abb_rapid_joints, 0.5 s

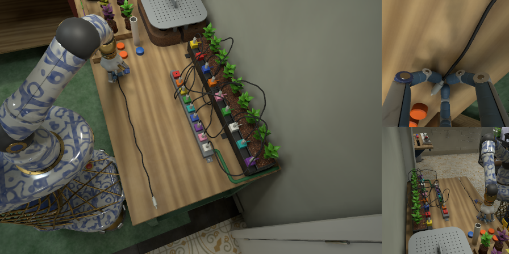R joints -12 49 43 108 132 -43 81, 376 310 -2, -1 -1 -100, -100 -3 1, 12, tips 0 -17 132, 9 5 132, -14 8 132. Torso joints 504. Base. Camera 379 -404 929, 23 36 -90, 93 -35 9
MoveAbsJ [-11.8,48.9,42.6,108.4,131.9,-43.2,80.8], vmax, fine, tool0;
g_MoveTo 12.5;
Set_thumb [0.0,-16.5,131.5];
Set_index [9.0,5.2,131.8];
Set_middle [-13.8,7.7,131.6];
Set_torso [504.5];
Set_base [0.0,0.0,0.0];

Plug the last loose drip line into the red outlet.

MoveAbsJ [-11.9,49.2,42.4,108.2,131.7,-43.2,80.9], vmax, fine, tool0;
g_MoveTo 9.5;
Set_thumb [0.0,-17.3,132.1];
Set_index [3.0,2.2,132.9];
Set_middle [-14.7,8.1,132.1];
Set_base [0.0,0.1,0.0];
